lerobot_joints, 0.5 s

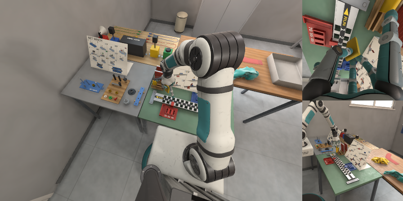R joints -30 37 106 -15 37 79, 539 227 179, 10 -12 -99, 79 -59 16, 9, tips 0 -13 146, 100 -33 140, 7 10 145, -7 10 145, -100 -32 140. Torso joints 799. Base. Camera 4 207 925, 44 13 -89, 29 -96 0
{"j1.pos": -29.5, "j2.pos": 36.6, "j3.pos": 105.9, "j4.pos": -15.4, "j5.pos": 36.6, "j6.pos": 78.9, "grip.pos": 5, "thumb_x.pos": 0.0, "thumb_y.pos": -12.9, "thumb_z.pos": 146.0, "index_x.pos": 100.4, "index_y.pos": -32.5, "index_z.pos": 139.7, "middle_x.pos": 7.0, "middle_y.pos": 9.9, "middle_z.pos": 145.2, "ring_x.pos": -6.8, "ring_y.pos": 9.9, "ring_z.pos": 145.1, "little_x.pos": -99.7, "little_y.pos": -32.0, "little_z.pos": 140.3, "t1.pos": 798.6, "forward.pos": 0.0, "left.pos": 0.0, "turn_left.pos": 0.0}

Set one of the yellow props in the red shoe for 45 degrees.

{"j1.pos": -26.9, "j2.pos": 33.0, "j3.pos": 116.7, "j4.pos": -12.6, "j5.pos": 34.6, "j6.pos": 101.5, "grip.pos": 0, "thumb_x.pos": 0.0, "thumb_y.pos": 3.1, "thumb_z.pos": 136.0, "index_x.pos": 100.2, "index_y.pos": -32.5, "index_z.pos": 140.1, "middle_x.pos": 0.9, "middle_y.pos": -2.1, "middle_z.pos": 137.6, "ring_x.pos": -2.5, "ring_y.pos": -1.1, "ring_z.pos": 139.0, "little_x.pos": -100.1, "little_y.pos": -32.4, "little_z.pos": 140.2, "t1.pos": 798.7, "forward.pos": 0.0, "left.pos": 0.0, "turn_left.pos": 0.0}
